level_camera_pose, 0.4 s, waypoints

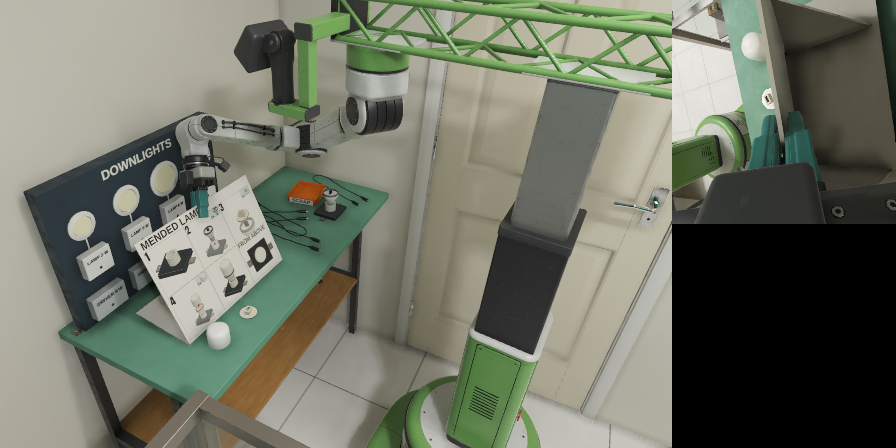R -354 706 1104, 12 82 -56, -79 41 45, 9. Base. Camera 961, 1 55 83, 100 -2 0
R412677526512582444421541545009 B500500500

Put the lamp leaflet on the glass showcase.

R411675526512582445421541545000
